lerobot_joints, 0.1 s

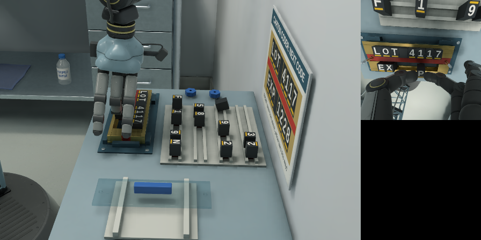R joints -23 44 -7 113 7 28 63, 617 166 58, -5 -5 -100, 63 -78 0, 12, tips 0 -19 158, 30 109 169, 0 17 160, -30 109 169. Torso joints 628. Base. Camera 1296 -446 572, -54 66 -52, 77 64 2
{"j1.pos": -22.8, "j2.pos": 43.8, "j3.pos": -6.8, "j4.pos": 112.8, "j5.pos": 6.6, "j6.pos": 27.6, "j7.pos": 63.0, "grip.pos": 8, "thumb_x.pos": 0.0, "thumb_y.pos": -18.9, "thumb_z.pos": 158.0, "index_x.pos": 30.3, "index_y.pos": 109.0, "index_z.pos": 168.8, "middle_x.pos": 0.0, "middle_y.pos": 16.8, "middle_z.pos": 160.2, "ring_x.pos": -30.3, "ring_y.pos": 108.9, "ring_z.pos": 168.7, "t1.pos": 627.9, "forward.pos": 0.0, "left.pos": 0.0, "turn_left.pos": 0.0}

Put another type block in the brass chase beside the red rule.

{"j1.pos": -23.6, "j2.pos": 44.7, "j3.pos": -7.4, "j4.pos": 111.7, "j5.pos": 6.3, "j6.pos": 29.2, "j7.pos": 63.6, "grip.pos": 0, "thumb_x.pos": 0.0, "thumb_y.pos": -17.0, "thumb_z.pos": 157.1, "index_x.pos": 30.3, "index_y.pos": 111.0, "index_z.pos": 166.8, "middle_x.pos": 0.0, "middle_y.pos": 13.6, "middle_z.pos": 158.3, "ring_x.pos": -30.3, "ring_y.pos": 110.3, "ring_z.pos": 167.4, "t1.pos": 627.8, "forward.pos": 0.1, "left.pos": 0.0, "turn_left.pos": 0.0}
